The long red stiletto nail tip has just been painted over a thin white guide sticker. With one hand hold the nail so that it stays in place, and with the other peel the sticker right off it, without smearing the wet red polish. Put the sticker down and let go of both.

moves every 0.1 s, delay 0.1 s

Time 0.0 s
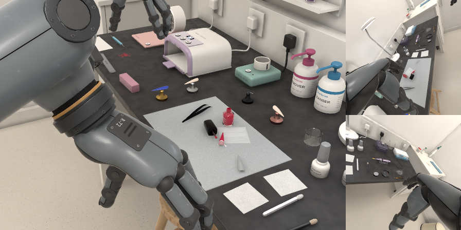C532 R495585333500600500595500469096t517487622i529606624m506607625r482607621e421548267 L480577460500600500405500532096t517513622i529394623m506393625r482393621e397593484

hold
Lm500502500
Lm500519499r501511502
Lm500544486r504542495
Li500501500m500555464r505563468
Lm500541457r504551450
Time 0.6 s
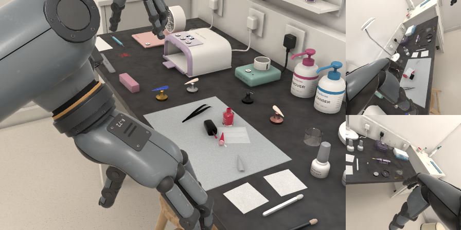C532 R495585333500600500595500469096t517487622i529606624m506607625r482607621e421548266 L480577460500600500405500532086t517513622i529394624m506427617r485423620e397593484

Lr501524457
hold
R500500500 Lm500501494r500501493
Lm500500495r500499495
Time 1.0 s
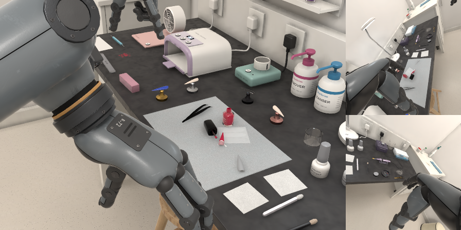C532 R495585333500600500595500469096t517487622i529606624m506607625r482607621e421548266 L480577460500600500405500532071t517513622i529395624m506456579r487461571e397593484

Rt507504501i500503499m500501500 Lr500499496
Rt537526501i501512494m500509498r500504499
Rt558556488i503527483m500525493r499513495
Rt551581468i504532476m500533487r497527485
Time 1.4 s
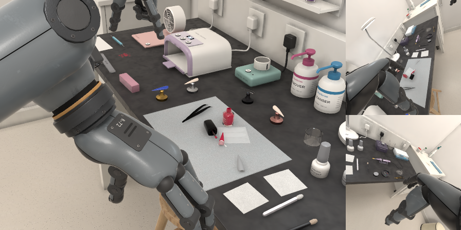C532 R495585333500600500595500469090t554511623i530617619m506618623r482612620e421548267 L480577460500600500405500532071t517513622i529395624m506456575r487460567e397593484

Rt511588454i503524481m500530484r497530480
Rt483565463m500521484
Rt481531482m500509491
Rt489509497i500503496m500501499r500503497
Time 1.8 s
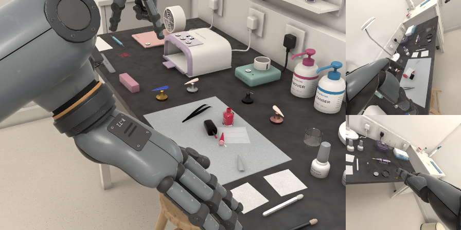C532 R495585333500600500595500469030t565599576i533640600m506650604r478641600e421548267 L480577460500600500405500532071t517513622i529395624m506456575r487460567e397593484

Rt496495508i499493506m500469519r501489509
Rt490489514i498485513m500416514r505446521
Rt482483516i497475517m500397472r509405497
Rt476483511i498481511m500426444r507413454
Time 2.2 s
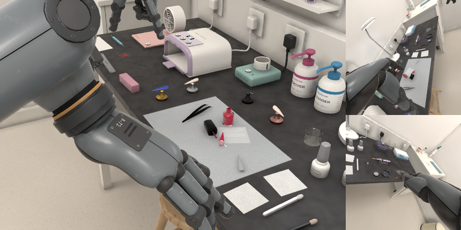C532 R495585333500600500595500469000t557592586i531627612m506589625r482606619e421548267 L480577460500600500405500532071t517513622i529395624m506456575r487460567e397593484

Rt484489505i499488505m500473452r503452443
Rt491494502i500495501
Rt497497502i500496500m500500493
Rt498498501i500503498m500501495r500501494 Li500501501
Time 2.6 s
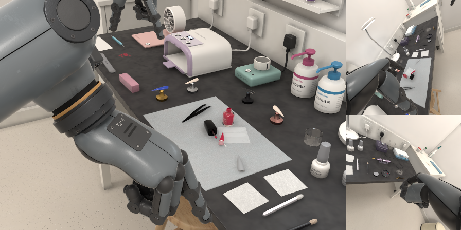C532 R495585333500600500595500469000t537579594i529606623m506539569r487537564e421548267 L480577460500600500405500532071t517513622i529395624m506456575r487460567e397593484

R500500505501498499500 L503500498500504500500t500494502i499511502
R499500514501494497500t499500499 L508500496500511500500t500489502i498517500
R500500524502491495500 L513501494500515500500t500488501
R501500531502490495500i500501499 L516501492500516500500t500489499i499510492
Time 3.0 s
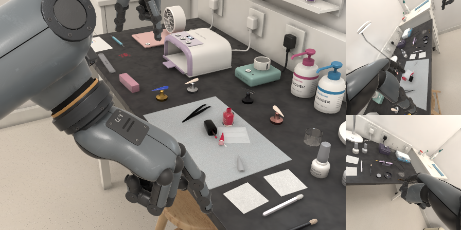C532 R495585337503600501597497475000t536577595i529609621m506540565r487538559e421549267 L483577459500600500409500542056t517505624i528409625m506456575r487460567e399592484

R500500534502490495500 L519501490500516500500t500491494i499510486
R500500536502491495500 L520501490500515500500t500488487i499510486
R500500536502491495500 L519502490500515500500t500488486i499510492
R501500536502491495500 L519502490500516499500t500489489i499510497
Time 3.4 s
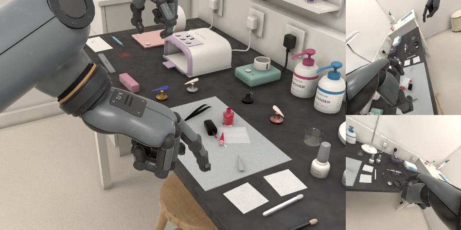C532 R495585354511599506599489491000t535578594i530610620m506540565r487538559e426550273 L492578454499600500424499565031t517488613i527424609m506456575r487460567e408586484

R501500535502490495500 L520501490499516499500t500490495i499511500
R501500536503490495500 L520501490499515500500t500490499i499512500
R502500535503491495500 L519501490500515500500t500489500i499511500
R502500536502491495500 L519501490500516499500i499505500
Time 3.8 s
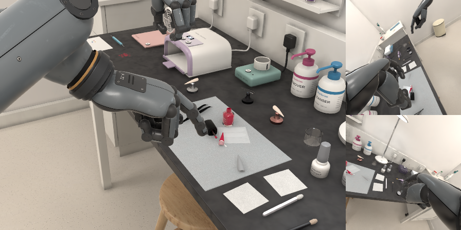C532 R496585368516598510599483503000t535578594i530610620m506540565r487538559e429550279 L500578450499600500439500579014t517477608i525437609m506456575r487460567e415581484

R502500536502490495500e509507519 L520501490500516499500t500494500i500503500
R503500536503490495500 L520501491500515499500t500494500
R504501535503491495500 L520501490500515500500t500504499i500503499
R504501535502491495500 L519501490500515500500t501502498i500504498m500500497r500500497
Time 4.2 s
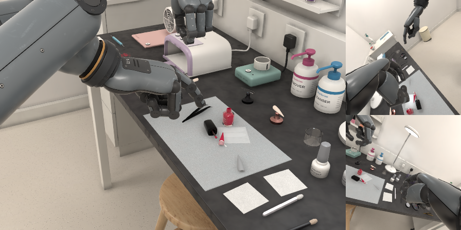C532 R497585385521596516596476517000t535578594i530610620m506540565r487538559e432553287 L509579446500600500460500592003t517468608i525441609m506456575r487460567e424574482

R504500535502490495500 L519501490500515499500t500498500i500500499m500500501r500500499
R504500535503490495500 L520502491499516499500t500497500i500499500m500500501
R505500535503491495500 L520502490499516500500t499497500i500498501r500500502
R507500535502491495500 L520501489500515500500t500500499i500500501r500500501
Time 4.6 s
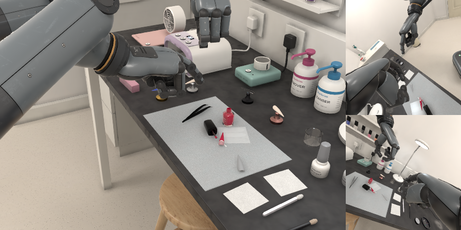C532 R499585403525594523590468531000t535578594i530610620m506540565r487538559e436554299 L519579442499600499486500599003t517468607i525442608m506456575r487460566e440568473

R508500534502491494500 L519501490500515499500t500498499i500502499m500500498r500500499e528494477
R508500533503491494500 L518501490500515499500t500498500i500499500m500500499r500499500e527487477
R508500530503491495500 L517500490500514499500i500501499e523486477
R508500525502492496500e501508519 L515500492501513499500i500499501m500500501r500500501e520486478
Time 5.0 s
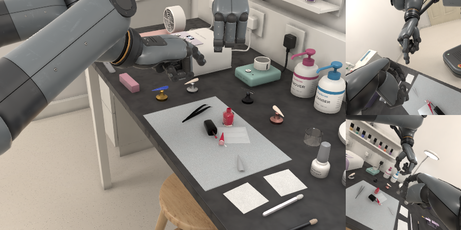C532 R502585416528591529583461540000t535578594i530610620m506540565r487538559e437556307 L526580438500600499507501600001t517467607i525443608m506456574r487460566e449566466

R508501519501495497500 L511501494501509500500e515488483
R507500515 L508500495e510492489
R504499509 L505499497e505494495
R501499504 Le501498499
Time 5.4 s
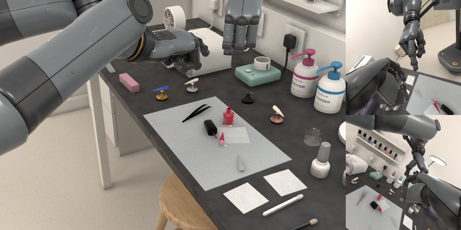C532 R506585424529590532579459545000t535578594i530610620m506540565r487538559e436558315 L531580435499600500517500598000t517466607i525442609m506456575r487460567e456561458

hold
hold
hold
R500501499 L500502500
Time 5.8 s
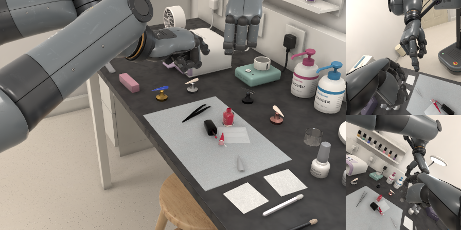C532 R506585425530590532579458545000t535578594i530610620m506540565r487538559e436558317 L531580435500600500517500599000t517466607i525442609m506456575r487460567e456560457

R500505500e501507500 L500505500e500506501
R500511500e501512500 L500510500e501512500
R500516500e501515500 L500516500e500516501
R500520500e500517499 L500521499e499518502
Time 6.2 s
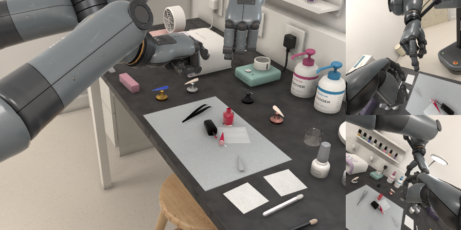C532 R506589425530590532579458545000t535578594i530610620m506540565r487538559e436560317 L531584435500600500517500599000t517466607i525442609m506456575r487460567e456563457

R500519500e500517499 L500519499e500517502
R499518500e500517499 L500517500e500517501
R500516499e500516499 L500515500e500517501
R500515499e500516499 L500515500e500517501
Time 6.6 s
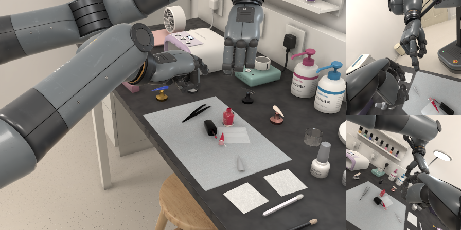C532 R506597425530590532579458545000t535578594i530610620m506540565r487538559e436568316 L531592435500600500517500599000t517466607i525442609m506456575r487460567e456570458

R500515500e500516500 L500516500e500516500
R500515500e500516500 L500515500e500515500
R500514500e500514500 L499514500e500515501
R499517500e500516499 L499517500e500517501
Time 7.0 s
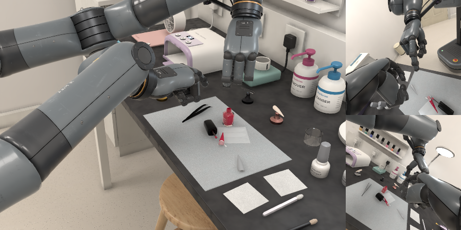C532 R506604425530590532579458545000t535578594i530610620m506540565r487538559e436575316 L531599435500600500517500599000t517466607i525442609m506456575r487460567e456577458

R500517500e500517499 L500517500e500517501
R500515500e500516500 L500515499e501516500
R500517500e500518499 L500517499e501518500
R499517499e500518499 L500516500e500517500
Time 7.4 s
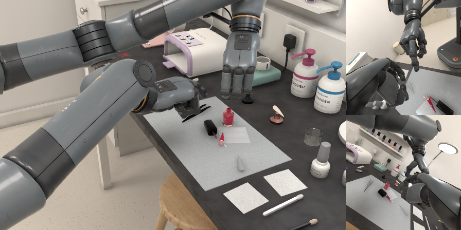C532 R506611425530590532579458545000t535578594i530610620m506540565r487538559e436582316 L531606435500600500517500599000t517466607i525442609m506456575r487460567e456584458

R500517500e500516499 L500516500e500516501
R500515500e500515500 L500515500e500515501
R500515500e500516500 L500516500e500516500
R500514500e500515499 L500515500e500516501
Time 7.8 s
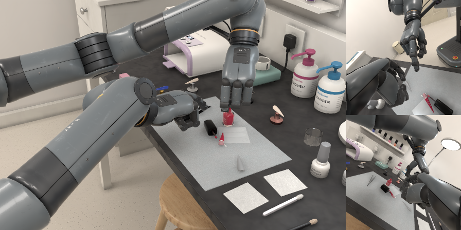C532 R506619425530590532579458545000t535578594i530610620m506540565r487538559e436589316 L531614435500600500517500599000t517466607i525442609m506456575r487460567e456592458

R500515500e500515499 L499515500e500516501
R499514500e500514499 L499513500e500515501
R499515500e500515499 L500515500e501515500
R500516500e500516500 L500516500e501516500
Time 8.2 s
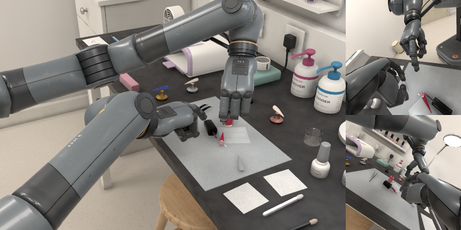C532 R506625425530590532579458545000t535578594i530610620m506540565r487538559e436596316 L531620435500600500517500599000t517466607i525442609m506456575r487460567e456599458

R500518500e500518500 L500517499e500517500
R500516500e500517499 L500515500e500516501
R500513500e500515499 L500514500e500515501
R500513500e500514499 L500513500e501515500
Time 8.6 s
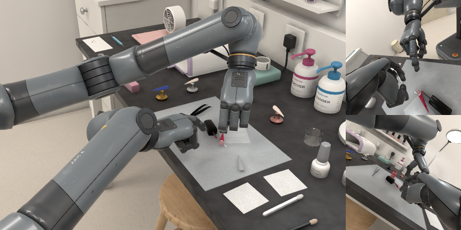C532 R506633425530590532579458545000t535578594i530610620m506540565r487538559e436605316 L531628435500600500517500599000t517466607i525442609m506456575r487460567e456607458

R500511500e501513500 L500511500e501513500
R500506499e501510500 L500506500e501509500
Re501505499
R499499500
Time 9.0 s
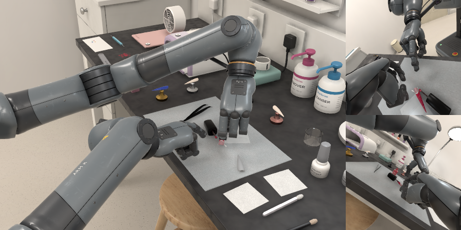C532 R506636425530590532579458545000t535578594i530610620m506540565r487538559e436609316 L531631436500600500517500599000t517466607i525442609m506456575r487460567e456611457

hold
hold
R501501500 L500501500
R505503501500499499500 L500505501500501500500
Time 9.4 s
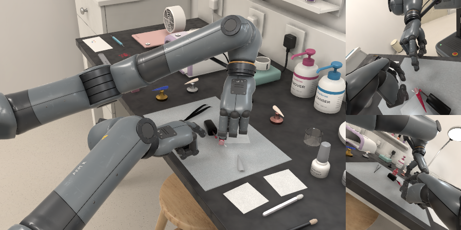C532 R506636425530590532579458545000t535578594i530610620m506540565r487538559e436609316 L531631436500600500517500599000t517466607i525442609m506456575r487460567e456611457

R509507503499499497500 L500510503500502500500
R512509504499499496500 L501514503500503500500
R512509505499498496500e500499509 L501514503500503500500
R512508503499498497500e500497509 L501512502500503500500
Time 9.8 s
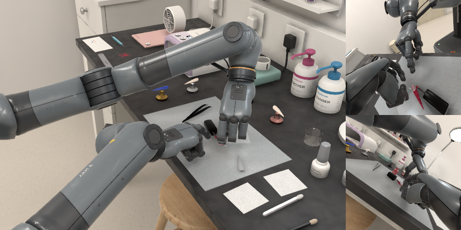C532 R510639426533589531576455547000t535578594i530610620m506540565r487538559e436610319 L532636437500600500520500598000t517466607i525442609m506456575r487460567e456612457

R510506503499499497500e499497509 L500510501
Re499498505 L500506500500501500500
R501501500500500499500
hold
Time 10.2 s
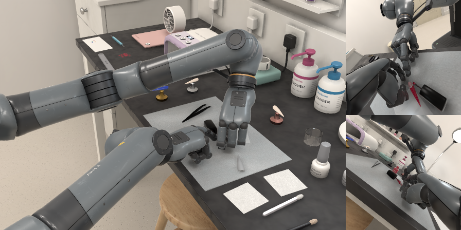C532 R513641427535588531574454548000t535578594i530610620m506540565r487538559e436609322 L532640437500600500523500597000t517466607i525442609m506456575r487460567e457614457

hold
L499501501
L500503502
L500504502
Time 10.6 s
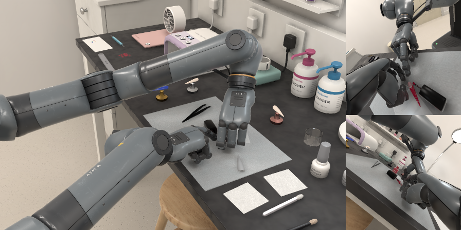C532 R513641427535588531574453548000t535578594i530610620m506540565r487538559e436609322 L532640437500600500523500597000t517466607i525442609m506456575r487460567e457614457

L500503501
hold
L500500500
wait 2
L499501500
L499502500
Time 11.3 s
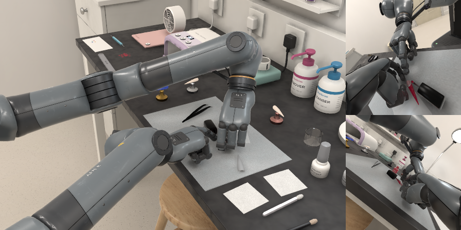C532 R513641427535588531574453548000t535578594i530610620m506540565r487538559e436609322 L532641438500600500523500597000t517466607i525442609m506456575r487460567e457615457

hold
L500500500
hold
hold
L501500499
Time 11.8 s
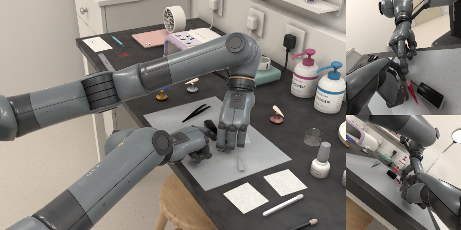C532 R513641427535588531574453548000t535578594i530610620m506540565r487538559e436609322 L532641438500600500523500597000t517466607i525442609m506456575r487460567e456615457

L501501498
hold
L500501499
L500501500
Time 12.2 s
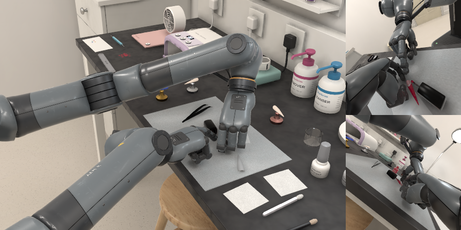C532 R513641427535588531574453548000t535578594i530610620m506540565r487538559e436609322 L532642437500600500523500597000t517466607i525442609m506456575r487460567e457615457

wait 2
L500501500i500499500
hold
L500502500
Lt500499501
hold
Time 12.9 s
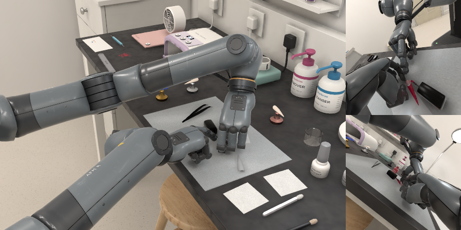C532 R513641427535588531574453548000t535578594i530610620m506540565r487538559e436609322 L532642437500600500523500597000t517466607i525442608m506456575r487460567e457615457

hold
hold
hold
hold
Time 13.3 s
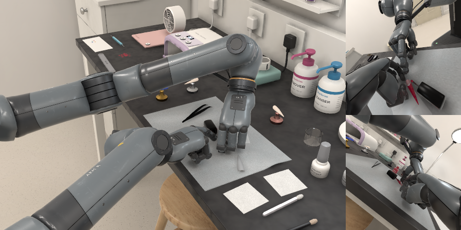C532 R513641427535588531574453548000t535578594i530610620m506540565r487538559e436609322 L532642437500600500523500597000t517465607i525442609m506456575r487460567e457615457

Lt500501501i500500501
hold
L500501500
Lt500498500i500503500
L500501500t500496500i500505500
Lt500496500i500505500
Lt500496500i500505500
Lt500497500i500505499
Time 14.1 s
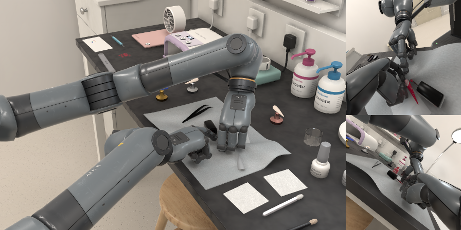C532 R513641427535588531574453548000t535578594i530610620m506540565r487538559e436609322 L532642437500600500523500597000t517462607i525446609m506456575r487460567e457615456

Lt500497500i500505499
Lt500496500i500504499
hold
Lt500499499i500502498r500500499
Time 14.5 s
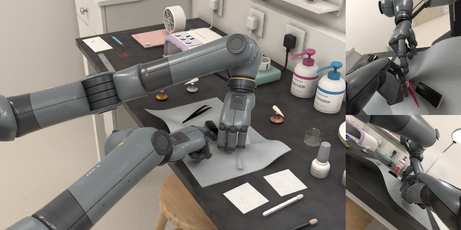C532 R513641427535588531574453548000t535578594i530610620m506540565r487538559e436609322 L532642437500600500523500597000t517460608i524450609m506456575r487460567e457615457

Lt501497498i500504497m500500497r500500497
hold
Lm500500497r500500497
Lm500500497r500500497
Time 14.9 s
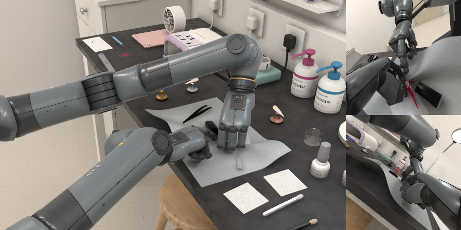C532 R513641427535588531574453548000t535578594i530610620m506540565r487538559e436609322 L532642437500600500523500597000t517460607i524450609m506456572r487460564e457615457

Lm500500497r500500497
Lm500500497
Lm500500497r500499498
L500500500
